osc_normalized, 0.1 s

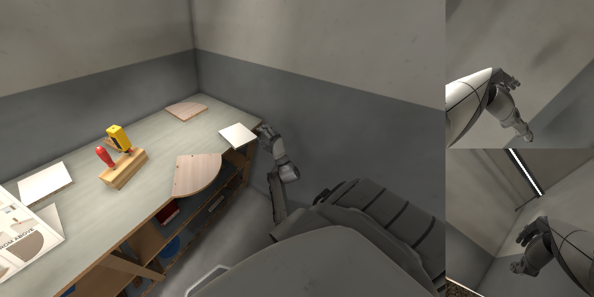R 507 -504 108, 100 3 -4, 4 1 100, 45, tips 14 20 134, 25 81 135, 6 82 136, -11 82 131. L 643 497 472, 69 32 -65, -68 -2 -73, 104, tips 9 10 133, 25 -112 135, 7 -113 135, -11 -113 131. Base. Head -33 45. Camera 122 -43 593, 59 -38 -71, -54 -84 0

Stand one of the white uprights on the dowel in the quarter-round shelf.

[0.021, -0.005, -0.137, 0.001, -0.014, 0.004, 0.13, 0.000, 0.000, 0.000, 0.000, 0.000, 0.000, 0.000, 0.000, 0.000, 0.000, 0.000, 0.000, 0.000, 0.000, 0.000, 0.000, 0.000, 0.000, -1.00, 0.000, 0.000, 0.000, 0.000, 0.000, 0.000, 0.000, 0.000, 0.000, 0.000, 0.000, 0.000, 0.000, 0.000, 0.000, 0.000, 0.000]
